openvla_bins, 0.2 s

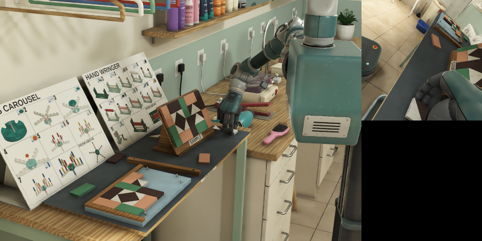R 194 34 1969, -2 94 34, -47 29 -83, 38, tips 15 17 124, 24 70 125, 7 69 125, -10 40 66, -21 39 59. Base. Camera 1609, 1 -94 -34

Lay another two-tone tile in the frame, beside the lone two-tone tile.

128 128 128 128 128 128 91 128 128 128 128 127 128 128 126 128 128 128 128 128 128 128 128 128 128
